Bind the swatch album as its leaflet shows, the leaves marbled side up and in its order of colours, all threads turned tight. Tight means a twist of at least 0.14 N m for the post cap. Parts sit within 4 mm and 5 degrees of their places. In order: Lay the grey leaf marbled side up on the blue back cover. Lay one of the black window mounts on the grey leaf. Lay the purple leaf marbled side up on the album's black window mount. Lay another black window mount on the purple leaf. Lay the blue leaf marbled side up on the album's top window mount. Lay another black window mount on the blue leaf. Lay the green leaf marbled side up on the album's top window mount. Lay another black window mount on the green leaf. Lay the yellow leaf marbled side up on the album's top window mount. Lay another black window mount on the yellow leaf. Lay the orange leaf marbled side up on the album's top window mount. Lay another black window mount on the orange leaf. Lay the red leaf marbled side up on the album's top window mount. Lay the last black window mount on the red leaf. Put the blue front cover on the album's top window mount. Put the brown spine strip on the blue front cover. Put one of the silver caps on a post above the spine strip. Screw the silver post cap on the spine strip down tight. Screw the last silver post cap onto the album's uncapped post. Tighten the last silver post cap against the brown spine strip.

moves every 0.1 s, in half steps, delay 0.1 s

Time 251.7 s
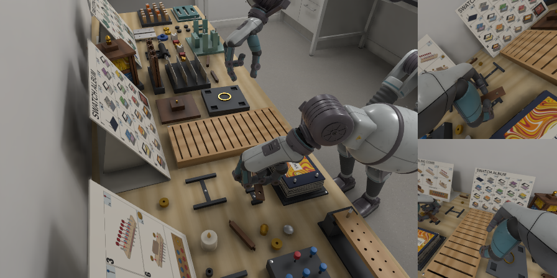C543 R528620456512591459404500472027t521525653i522591655m509554593e563585600 L531646367499600499600501503006t524462633i527427635m509445581e665624374

L510462500500538498500
L520478502500536500500
L530492502502536500500
L536500503502538498500
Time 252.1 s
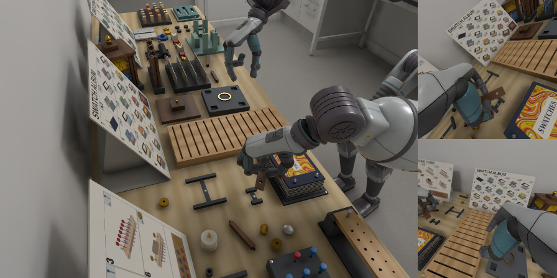C543 R528620456512591459404500472027t521525653i522591655m509554593e563585600 L534639367499600498597501475006t524462633i527427635m509445581e665620372

L538504505500538498500
L538506505500538498500
L538506505502538498500
L538506505502538498500
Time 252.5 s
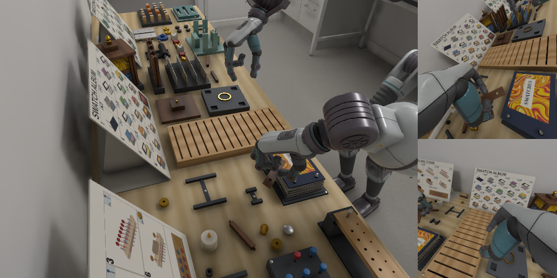C543 R528620456512591459404500472027t521525653i522591655m509554593e563585600 L543639368498600499585501448006t524462633i527427635m509445581e668620370

L538506505500536498500
L538506505500536498500
L538504505501538496500
L536504505501538496500
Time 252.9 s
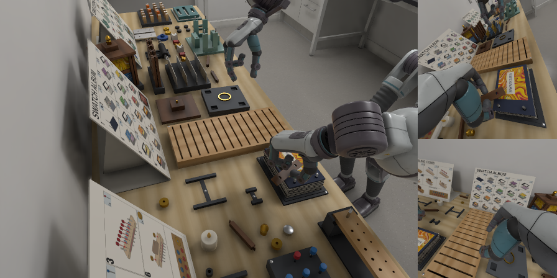C543 R528620456512591459404500472027t521525653i522591655m509554593e563585600 L551640370498600499568501426006t524462633i527427635m509445581e670619368

L536504505500538498500
L538506505500536498500
L536506505501534496500e504490493
L532508504501530496500
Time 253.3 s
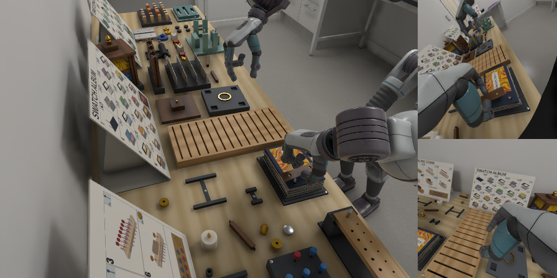C543 R528620456512591459404500472027t521525653i522591655m509554593e563585600 L559641371498600499545500411006t524462633i527427635m509445581e671618367

L520514502500520498500
L508522502500510498500
L502518500
hold
